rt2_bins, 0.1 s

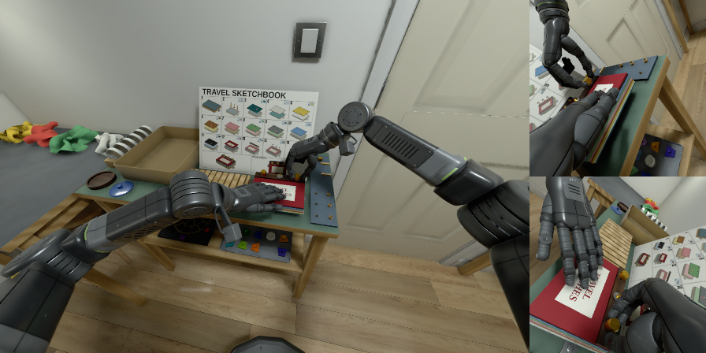R 590 -69 881, -1 4 -100, 22 98 4, 16, tips 15 32 125, 24 63 126, 7 62 126, -10 40 66, -21 39 59. L 454 55 832, 9 -8 -99, -67 73 -12, 30, tips 56 -104 75, 27 -143 96, 4 -153 102, -18 -145 98, -40 -123 85. Base. Head 4 33. Camera 171 6 1258, 73 6 -68, 7 -100 -1

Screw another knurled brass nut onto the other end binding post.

0 129 128 128 127 129 96 229 128 132 128 128 132 128 128 130 129 128 128 128 128 128 128 128 128 128 128 128 128 216 128 128 128 128 128 128 128 128 128 128 128 128 128 128 128 128 128 128 128 128
